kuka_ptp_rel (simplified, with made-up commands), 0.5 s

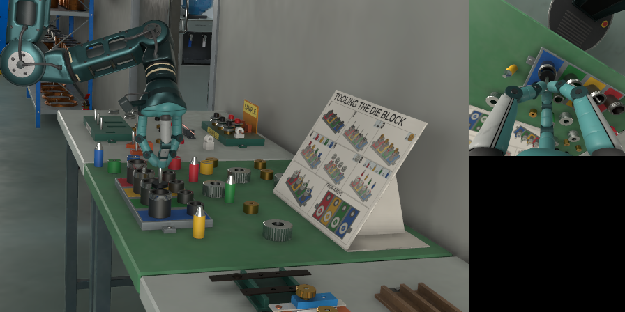R joints 14 -12 123 -40 -96 -111, 296 -126 933, 2 -2 -100, 2 100 -2, 2, tips 0 -9 152, 8 5 152, -8 4 152. Torso joints 812. Base. Camera -26 -1562 1296, 31 92 -23, 95 -30 6

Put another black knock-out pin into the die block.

PTP_REL {A1 -0.30, A2 -0.03, A3 -1.19, A4 0.01, A5 0.74, A6 1.00}
GRIP(3.2)
